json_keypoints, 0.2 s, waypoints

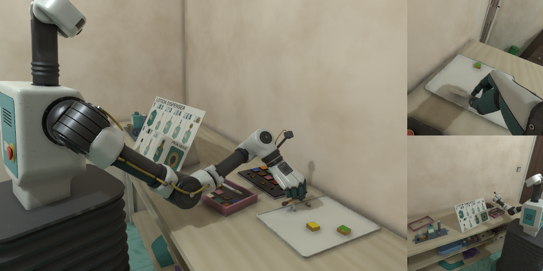R 616 -445 47, 36 -11 -93, -28 -96 0, 0, tips 15 36 124, 16 55 125, 7 44 65, -10 41 57, -22 41 52. Base. Camera -221 -853 534, 67 68 -30, 72 -70 1
{"arm": {"points": [572.7, -432.1, 158.3, 618.5, -435.6, 47.0, 612.9, -454.7, 47.0], "thumb": [14.6, 36.0, 123.8], "index": [16.2, 55.2, 124.9], "middle": [6.7, 43.9, 64.9], "ring": [-9.7, 41.1, 57.3], "little": [-21.6, 41.0, 52.0]}, "base": [0.0, 0.0, 0.000]}

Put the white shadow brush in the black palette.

{"arm": {"points": [576.2, -420.7, 168.3, 621.9, -417.5, 56.9, 618.9, -437.7, 57.0], "thumb": [16.6, 49.0, 119.8], "index": [17.9, 43.3, 120.2], "middle": [6.7, 44.7, 63.6], "ring": [-9.7, 41.8, 55.8], "little": [-21.5, 41.6, 50.6]}}
